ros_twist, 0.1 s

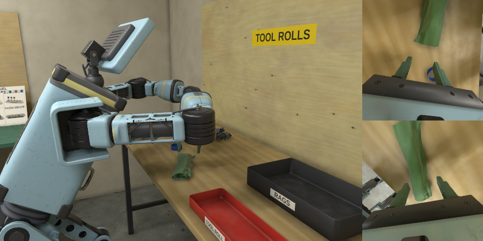R 480 -89 95, -1 16 -99, 89 -45 -8, 70. L 570 102 90, -15 -12 -98, -88 47 7, 54. Base. Camera 11 -1136 501, 37 90 -24, 92 -39 -2

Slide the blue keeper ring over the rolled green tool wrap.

right_twist: {linear: {x: -0.003, y: 0.055, z: 0.015}, angular: {x: 0.10, y: -0.25, z: 0.00}}
right_gripper: {position: 0.074}
left_twist: {linear: {x: 0.001, y: 0.067, z: 0.018}, angular: {x: -0.24, y: -0.08, z: 0.00}}
left_gripper: {position: 0.057}
cmd_vel: {linear: {x: 0.000, y: 0.000}, angular: {z: 0.00}}
